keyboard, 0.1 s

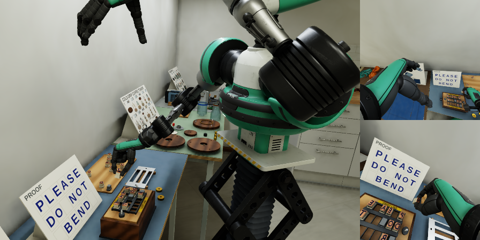R -184 472 839, -21 96 -18, -96 -17 22, 2, tips 16 35 124, 16 60 126, 7 45 63, -10 43 56, -22 42 51. L -134 16 582, -12 94 33, 94 0 34, 96, tips 15 12 123, 21 -106 124, 4 -106 125, -13 -107 122, -28 -104 102. Base. Camera 611, 2 31 95, 100 -6 0

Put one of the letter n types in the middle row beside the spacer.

R> d12 s19 k1 j1 x2
